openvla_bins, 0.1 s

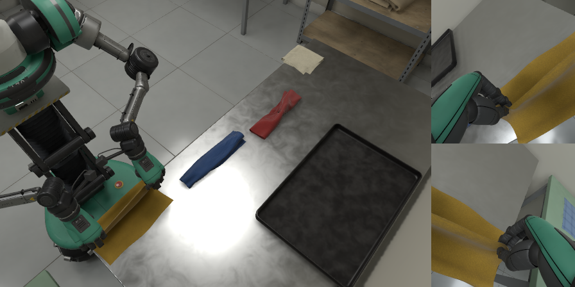R -355 276 996, -10 49 87, 73 63 -27, 0, tips 16 47 121, 22 57 126, 4 53 124, -12 50 121, -27 52 110. L -221 138 1093, -11 50 86, -73 -63 28, 0, tips 12 -44 124, 22 -50 125, 5 -52 127, -13 -47 122, -28 -48 109. Base. Camera 1042, 0 -57 -82

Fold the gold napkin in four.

130 133 131 130 126 129 0 128 128 128 128 128 128 128 128 128 128 128 128 128 128 128 130 132 131 132 127 129 0 128 128 128 128 128 128 128 128 128 128 128 128 128 128 128 128 128 128
